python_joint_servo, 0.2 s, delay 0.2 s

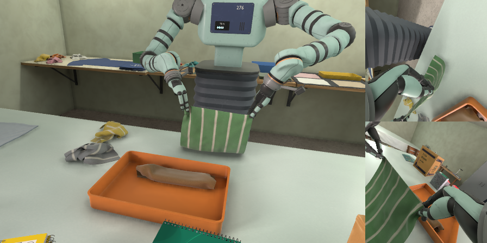R joints 23 31 -32 101 52 -63 42, 478 -107 192, 4 28 -96, 93 35 14, 0, tips 15 36 105, 19 42 106, 5 28 99. L joints 57 48 -71 85 119 -70 -125, 478 127 195, 52 -42 -74, 86 23 46, 0, tips 12 -38 104, 18 -40 105, 4 -39 105. Torso joints 388. Base. Camera 1283 77 470, -90 -22 -37, -25 97 3
right.servo_j([0.393, 0.542, -0.557, 1.766, 0.901, -1.096, 0.730])
right.gripper.move(0.000)
right.move_thumb(0.015, 0.036, 0.105)
right.move_index(0.019, 0.042, 0.106)
right.move_middle(0.005, 0.028, 0.099)
left.servo_j([1.000, 0.830, -1.231, 1.486, 2.077, -1.222, -2.186])
left.gripper.move(0.000)
left.move_thumb(0.012, -0.038, 0.104)
left.move_index(0.018, -0.040, 0.105)
left.move_middle(0.004, -0.039, 0.105)
torso.move(0.388)
base.move(0.000, 0.000, 0.000)

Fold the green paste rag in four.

right.servo_j([0.426, 0.502, -0.574, 1.588, 0.866, -0.910, 0.588])
right.move_thumb(0.019, 0.074, 0.079)
right.move_index(0.013, 0.014, 0.088)
right.move_middle(0.005, 0.026, 0.097)
left.servo_j([0.971, 0.749, -1.217, 1.338, 2.009, -1.152, -2.277])
left.move_thumb(0.018, -0.070, 0.085)
left.move_index(0.014, -0.017, 0.091)
left.move_middle(0.004, -0.028, 0.099)
base.move(0.000, 0.000, 0.001)
